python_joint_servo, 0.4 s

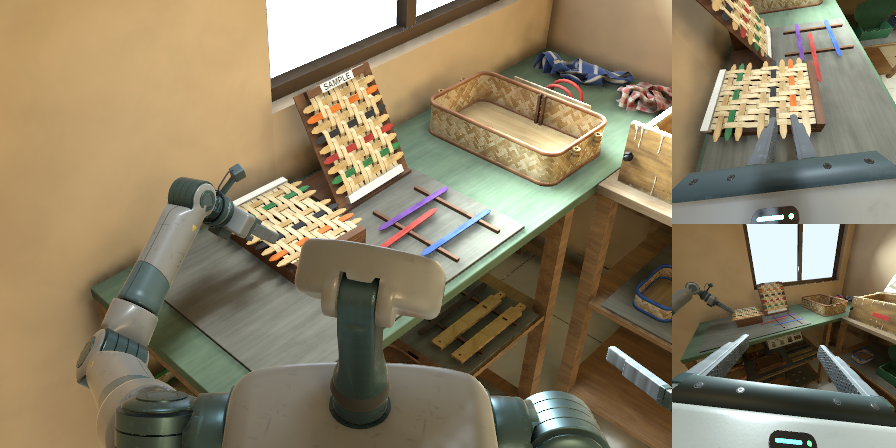R joints -19 30 79 144 -77 83 -4, 341 -451 1108, 89 37 -25, 33 -92 -20, 128. L joints 53 26 -29 81 -124 77 -15, 826 192 960, 52 -45 -72, -65 -76 0, 25. Torso joints 702. Base. Camera -573 9 2030, 80 2 -60, 2 -100 -1
right.servo_j([-0.338, 0.521, 1.376, 2.511, -1.341, 1.444, -0.063])
right.gripper.move(0.128)
left.servo_j([0.928, 0.454, -0.500, 1.420, -2.160, 1.341, -0.260])
left.gripper.move(0.025)
torso.move(0.702)
base.move(0.000, 0.000, 0.000)

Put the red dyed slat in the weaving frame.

left.servo_j([1.022, 0.295, -0.563, 1.429, -2.359, 1.371, -0.005])
left.gripper.move(0.028)
